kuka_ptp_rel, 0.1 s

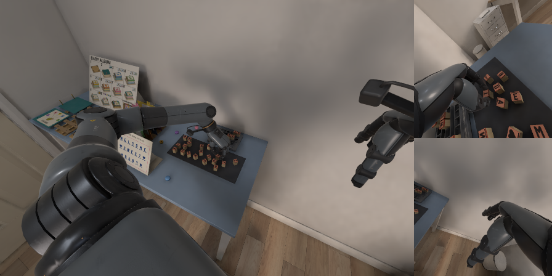R joints 94 67 -55 120 -99 94 -107, 440 -53 382, 0 0 -100, 100 0 0, 96, tips 17 -13 122, 29 106 123, 6 107 125, -18 107 121. L joints 23 73 -36 99 108 -61 -67, 501 314 32, 0 0 -100, -18 98 0, 5, tips 17 -31 123, 25 -61 125, 6 -44 75, -13 -40 66. Torso joints 665. Camera 111 53 621, 53 45 -72, 65 -76 0

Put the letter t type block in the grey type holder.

L: PTP_REL {A1 -0.01, A2 0.11, A3 0.07, A4 0.14, A5 0.04, A6 -0.02, A7 0.10}
L: GRIP(0.0)
L: SET_thumb({thumb_x 1.0, thumb_y -5.4, thumb_z -1.9})
L: SET_index({index_x -0.6, index_y 6.3, index_z -2.9})
